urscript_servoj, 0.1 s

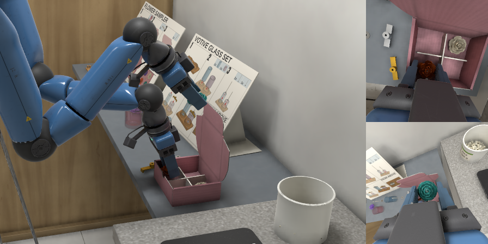R joints -15 9 129 0 -96 16, 546 -90 307, 65 17 -74, 6 -98 -18, 49. L joints -27 9 87 -10 -82 36, 517 33 48, 30 4 -95, 14 -99 0, 45. Torso joints 800. Base. Camera 220 -1407 848, 20 89 -41, 98 -20 5
servoj([-0.2615, 0.1568, 2.2524, 0.0019, -1.6762, 0.2724]) # right
rq_move(123) # right
servoj([-0.4788, 0.1649, 1.5158, -0.1764, -1.4251, 0.6197]) # left
rq_move(132) # left
set_torso([0.800])
set_base([0.000, 0.000, 0.0000])

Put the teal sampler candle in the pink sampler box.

rq_move(128) # right
servoj([-0.4811, 0.1674, 1.4835, -0.1779, -1.3952, 0.6277]) # left
rq_move(139) # left
set_base([0.000, 0.000, -0.0003])
